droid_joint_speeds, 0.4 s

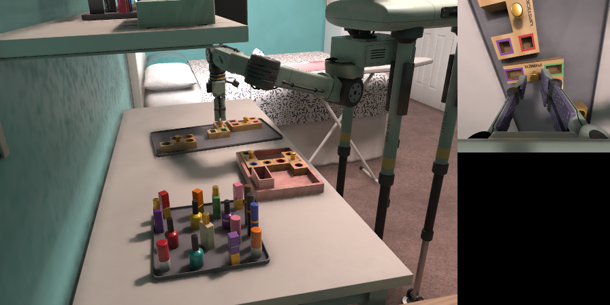R joints -20 107 85 106 -108 -90 -76, 614 -275 879, -1 0 -100, 18 98 0, 26. Torso joints 587. Base. Camera 966 1161 1344, -24 -89 -39, -96 27 -4

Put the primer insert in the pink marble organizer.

[0.00, -0.01, 0.02, 0.01, 0.02, 0.01, 0.00, 0.78, 0.000, 0.000, 0.000, 0.000]
